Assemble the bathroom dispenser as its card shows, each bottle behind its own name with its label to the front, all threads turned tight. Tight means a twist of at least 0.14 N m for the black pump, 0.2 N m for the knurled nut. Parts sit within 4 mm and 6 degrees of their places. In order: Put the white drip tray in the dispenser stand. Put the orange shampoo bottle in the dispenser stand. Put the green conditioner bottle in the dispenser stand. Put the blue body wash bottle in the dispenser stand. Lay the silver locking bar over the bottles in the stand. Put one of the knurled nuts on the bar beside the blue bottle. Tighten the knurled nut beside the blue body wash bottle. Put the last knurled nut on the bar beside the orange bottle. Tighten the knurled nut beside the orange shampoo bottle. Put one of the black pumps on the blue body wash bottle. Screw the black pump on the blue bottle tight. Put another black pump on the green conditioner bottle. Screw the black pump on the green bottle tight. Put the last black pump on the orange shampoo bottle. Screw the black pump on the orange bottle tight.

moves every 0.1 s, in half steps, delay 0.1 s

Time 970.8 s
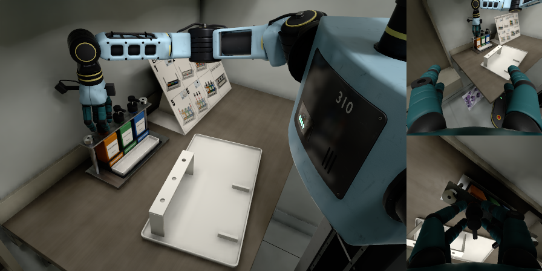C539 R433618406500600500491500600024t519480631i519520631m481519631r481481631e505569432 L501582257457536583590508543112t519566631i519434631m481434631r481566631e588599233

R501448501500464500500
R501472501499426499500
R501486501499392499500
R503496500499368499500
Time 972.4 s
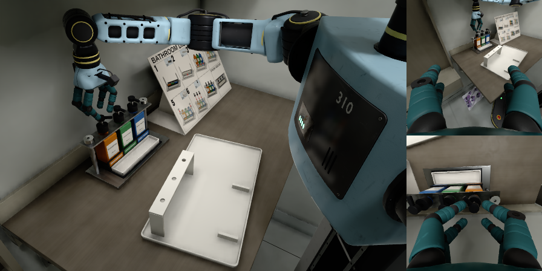C539 R433608406500600500459500409026t519479631i519521631m481521631r481479631e504562434 L501582257457536583590508543112t519566631i519434631m481434631r481566631e588599233

R503500500500352500500
R503498500500352500500
R503498500500352500500
R503498500500352500500
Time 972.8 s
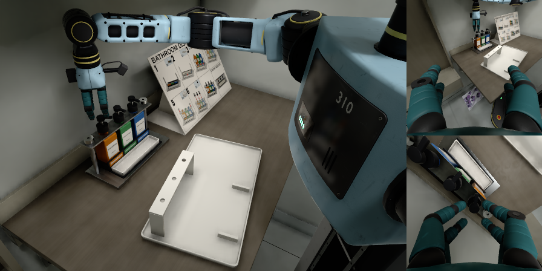C539 R433608406500600500540500408026t519479631i519521631m481521631r481479631e504561434 L501582257457536583590508543112t519566631i519434631m481434631r481566631e588599233

R501500501500352500500e497490500
R501500501500354500500
R503500500500360500500
R503498500500398500500
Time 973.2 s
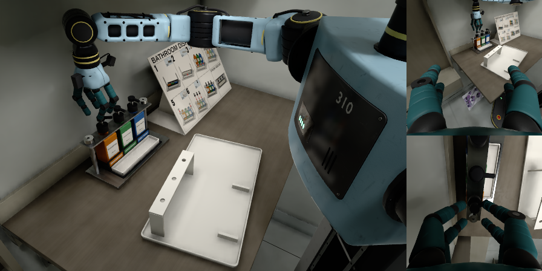C539 R433608406500600500595500468026t519479631i519521631m481521631r481479631e504560435 L501582257457536583590508543112t519566631i519434631m481434631r481566631e588599233

hold
hold
hold
hold
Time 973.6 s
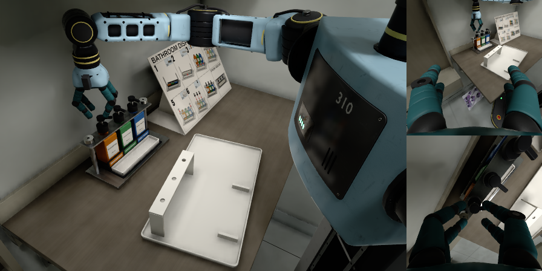C539 R433608406500600500599500512026t519479631i519521631m481521631r481479631e504559435 L501582257457536583590508543112t519566631i519434631m481434631r481566631e588599233

hold
R501516501500496500500
R501534501500492500500
R501554499500492500500
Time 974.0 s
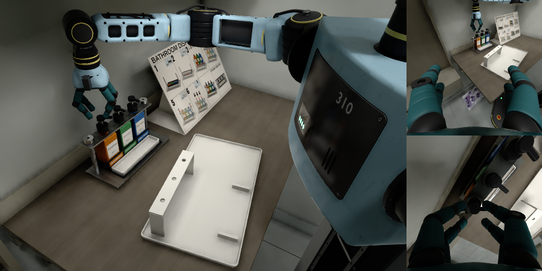C539 R433610406500600500599500513026t519479631i519521631m481521631r481479631e504559435 L501582257457536583590508543112t519566631i519434631m481434631r481566631e588599233

R503562500i500499500r500501500
R503558500t500503499i500494498m500494498r500506498
R503546500t500504500i500495500m500496500r500505500
R503528500i500495500m500496500r500505500
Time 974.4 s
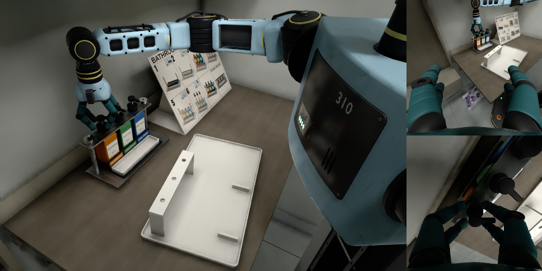C539 R433619406501600500599499516022t519480630i519519630m481519630r481481631e504563434 L501582257457536583590508543112t519566631i519434631m481434631r481566631e588599233

Rt500503501i500497501m500497501r500503501
Rt500503500i500496500m500496500r500504500
Rt500504500i500495500m500496500r500505500
Rt500504500i500495500m500496500r500505500
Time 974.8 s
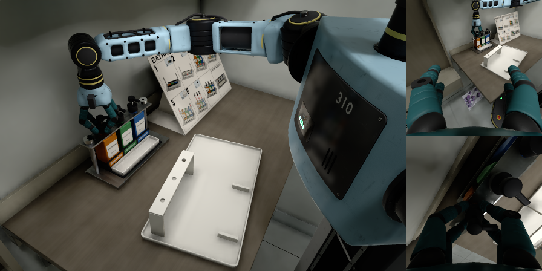C539 R433622405500600500599500516014t519484631i519514631m481515631r481486631e504564434 L501582257457536583590508543112t519566631i519434631m481434631r481566631e588599233

Rt500504500i500501500m500496500r500500499
Rt500501500i500496499m500497499r500504499
Rt500505498i500488495m500490496r500511495
Rt500509495i500481491m500483492r500519492
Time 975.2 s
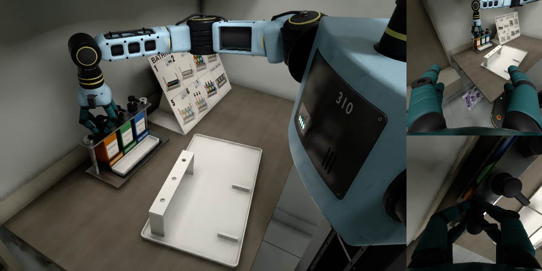C539 R433622406500600500599500516011t519487631i519513631m481514631r481487631e504564434 L501582257457536583590508543112t519566631i519434631m481434631r481566631e588599233

R501500501499508501500t500511494i500480490m500482491r500520490
R501500501499548501500t500510495i500482491r500519491
R501500501500594500500e501500499
R503500500500628500500
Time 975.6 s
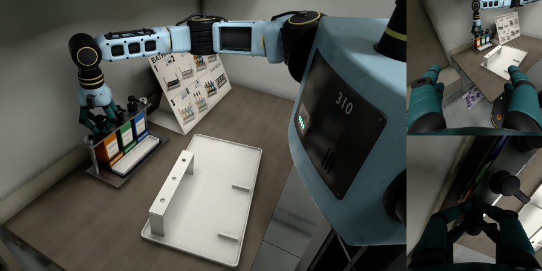C539 R433622406500600500600500502004t519490629i519510630m481510630r481489630e505564434 L501582257457536583590508543112t519566631i519434631m481434631r481566631e588599233

R503500500501644501500t499508497m500485493
R503500500501650501500
R503500500500652500500
R501500501500654500500e498504496
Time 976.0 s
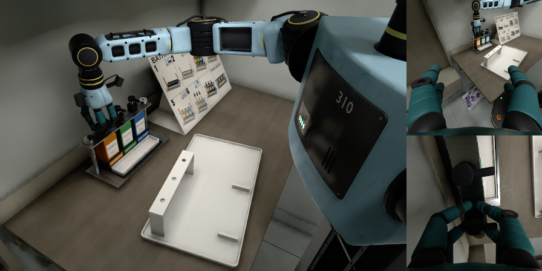C539 R433622406500600500571500430004t519490629i519510630m481510629r481489630e505565434 L501582257457536583590508543112t519566631i519434631m481434631r481566631e588599233

R501500501500654500500
R501500501500654500500
R503500500500654500500
R503500500500654500500
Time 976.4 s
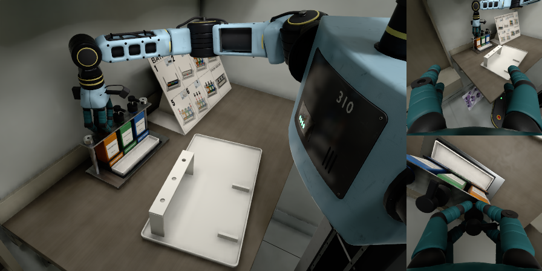C539 R433622406500600500493500400004t519490629i519510630m481510629r481489630e505566433 L501582257457536583590508543112t519566631i519434631m481434631r481566631e588599233

R503500500500652500500e500506497
R503500500501652501500
R501500501501652501500
R501500501499654501500
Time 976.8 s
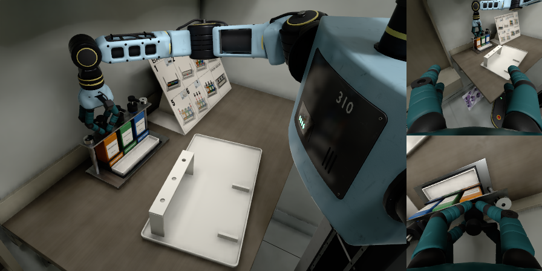C539 R433622406500600500420501441004t519490629i519510630m481510629r481489630e505567433 L501582257457536583590508543112t519566631i519434631m481434631r481566631e588599233

R501500501499654501500
R503500500500654500500e500506497
R503500500501654501500
R503500500501654501500
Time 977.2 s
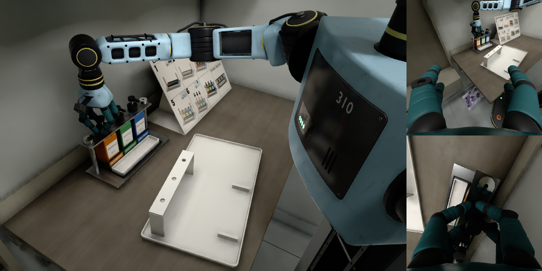C539 R433623406501600500403501523004t519490629i519510630m481510629r481489630e505569432 L501582257457536583590508543112t519566631i519434631m481434631r481566631e588599233

R501500499501652501500
R501500501499652501500
R501500501499644501500t500506497i500488494m500489495r500513494
R503500500500606500500t500502499i500496498m500496498r500505498
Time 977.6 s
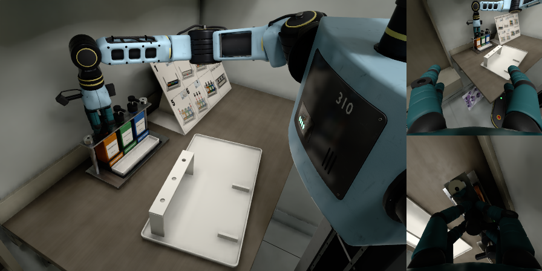C539 R433623406500600500454500589004t519490629i519510630m481510629r481489630e505571432 L501582257457536583590508543112t519566631i519434631m481434631r481566631e588599233

R503498500501560501500t500499500i500501500m500501500r500499500
Rt500497500i500503500m500503500r500497500
hold
R501500501
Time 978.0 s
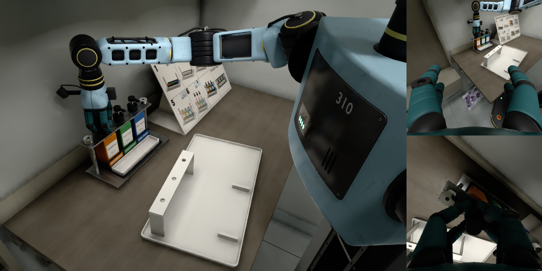C539 R433623406500600500488500599009t520487629i519512630m481513630r481487630e505572431 L501582257457536583590508543112t519566631i519434631m481434631r481566631e588599233

hold
hold
R503486500t499494501i500507500m500505500r500493500
R503468500t499491502i500509501m500506501r500491501
R501442501t499490502m500506501r500491500e492474503
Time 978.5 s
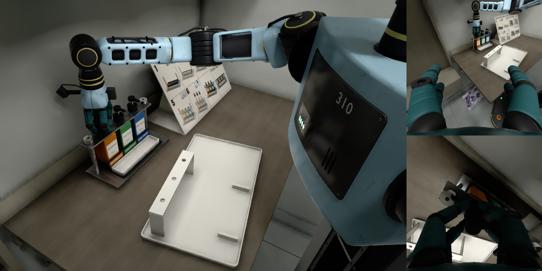C539 R433622406500600500489500599016t519484630i519516630m481516630r481483630e505572431 L501582257457536583590508543112t519566631i519434631m481434631r481566631e588599233

R503426500500496500500t500496501i500504501m500504501r500496500
R501432499500484500500t500500501r500499500
R503450500499462499500t500502500r500501500
R501472501499426499500t500501500
